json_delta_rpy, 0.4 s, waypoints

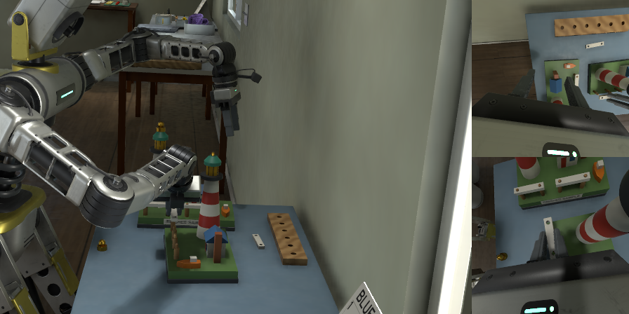R 354 90 99, -16 59 -79, 97 26 0, 15. L 454 370 247, 21 -2 -98, -9 -100 0, 60. Base. Camera 680 -1564 728, -11 96 -28, 99 13 6

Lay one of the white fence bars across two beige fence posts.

{"right": {"position": {"x": 1.0, "y": 2.1, "z": -6.9}, "rotation": {"roll": 0.2, "pitch": -0.2, "yaw": -0.1}, "grip": 0.00}, "left": {"position": {"x": -0.2, "y": -0.3, "z": 0.2}}}
